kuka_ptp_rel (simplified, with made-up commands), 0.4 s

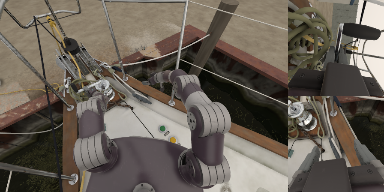R joints -14 45 48 42 75 26 -101, 631 48 363, 44 53 -72, 77 -64 0, 94. L joints 25 92 34 24 46 -65 63, 550 576 269, 42 91 -4, 11 0 99, 13. Torso joints 200. Camera 15 14 1064, 55 6 -83, 12 -99 0

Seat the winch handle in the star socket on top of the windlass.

R: PTP_REL {A1 -0.02, A2 0.10, A3 -0.11, A4 0.01, A5 -0.09, A6 -0.02, A7 0.09}
L: PTP_REL {A1 -0.19, A2 1.71, A3 -1.83, A4 -0.72, A5 1.02, A6 0.48, A7 -1.41}
L: GRIP(0.0)
